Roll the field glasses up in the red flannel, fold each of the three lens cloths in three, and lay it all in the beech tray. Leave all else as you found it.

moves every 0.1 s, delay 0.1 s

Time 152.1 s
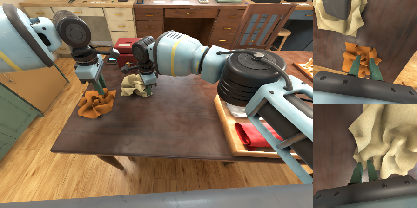C552 R492605354500600500464500593015e549540304 L447582337500600500504500400025e391528284 E497552

R500505501500500500497
hold
R500506502
hold
hold
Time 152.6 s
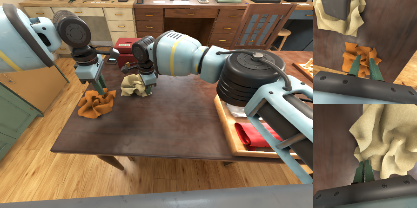C552 R491605355500600500464500593004e548541304 L447582337500600500504500400025e391528284 E497552

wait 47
R500505501
hold
hold
R500503501
R500500501
R500497501500500500495
R500495500
R500495500
hold
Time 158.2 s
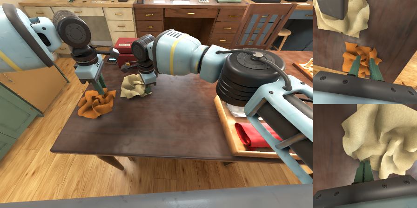C552 R491604355500600499464501593002e548540304 L447582336500600500504500400025e391528284 E497552

hold
hold
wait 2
R502498500500502501500 L501501501
R505495499500503502500 L502502502
R508493499500504503500 L504502504
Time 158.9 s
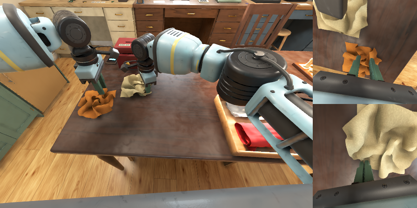C552 R492603355500600500465500594002e549539304 L447582337500600500504500400025e391528284 E497552

R509493498500504503500 L504502505
R511495498499505503500 L504503505
R513497497499505504500 L504503505
R515499496499506504500 L505503506
R518499496499506504500e528497500 L506503506e507498505
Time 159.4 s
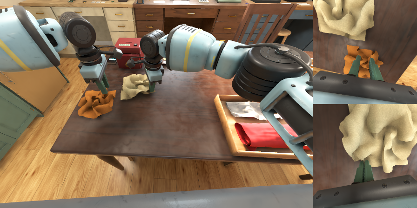C552 R498600353493600500474498597002e563538305 L450584339500600500504500400025e395529286 E497552

R519499496499506504500e529497499 L505503506
R519499496499506504500e527499499 L504503506
R517500495498505504500e526501497 L505503505
R515499496499504504500 L504502505
R511500497499504503500 L503502504
